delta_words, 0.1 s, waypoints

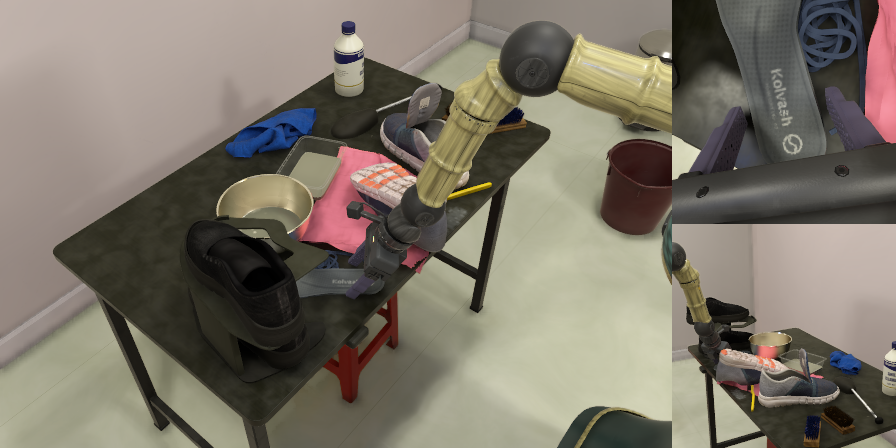R 12 895 791, -53 85 4, 8 0 100, 73. Camera 916, -2 69 72, 100 3 0

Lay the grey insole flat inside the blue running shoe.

R left 1 down 6 cw 1
